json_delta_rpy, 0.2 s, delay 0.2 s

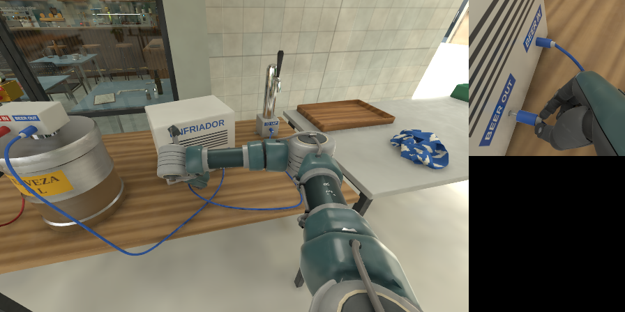R 594 -311 56, 63 6 -77, -29 -90 -31, 0, tips 15 37 125, 16 58 126, 6 43 75, -10 40 66, -22 39 60. Base. Head -44 36. Camera 116 -65 523, 58 -56 -59, -70 -72 0

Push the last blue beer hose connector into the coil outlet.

{"arm": {"position": {"x": 9.8, "y": -2.5, "z": 1.5}, "thumb": {"thumb_x": 0.4, "thumb_y": 1.4, "thumb_z": 0.1}, "index": {"index_x": -0.1, "index_y": -1.0, "index_z": -0.4}}}
